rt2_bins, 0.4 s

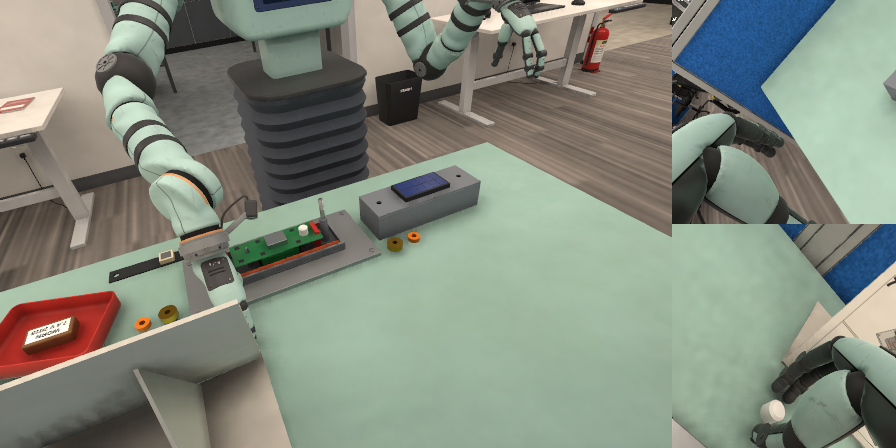R 625 -319 863, 0 0 -100, 100 0 0, 30, tips 13 18 104, 18 60 105, 3 60 105. L 413 329 1054, 0 0 -100, -100 0 0, 81, tips 13 10 103, 18 -89 104, 3 -90 105. Base. Camera 1010 -301 1293, -75 27 -60, 40 91 -9

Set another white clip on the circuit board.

0 127 128 128 128 128 128 194 128 133 128 128 124 128 128 124 128 128 128 128 128 128 128 0 128 128 128 128 128 128 128 128 128 128 128 128
